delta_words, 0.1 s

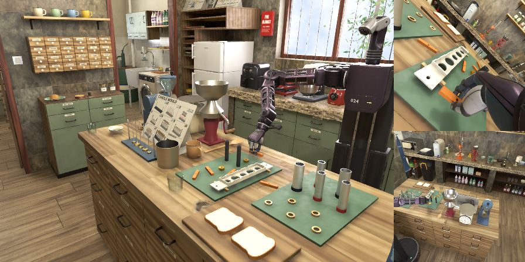R 302 570 1297, 0 100 -1, -76 0 -65, 9, tips 12 28 105, 21 50 106, 5 50 106, -8 35 48, -18 34 44. Base. Camera 1537, 0 33 94, 100 1 0

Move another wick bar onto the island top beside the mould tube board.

R left 5 up 7 near 62 ccw 4 close 9t502512496i499493498m499494497r500500500l500501499 B500500500
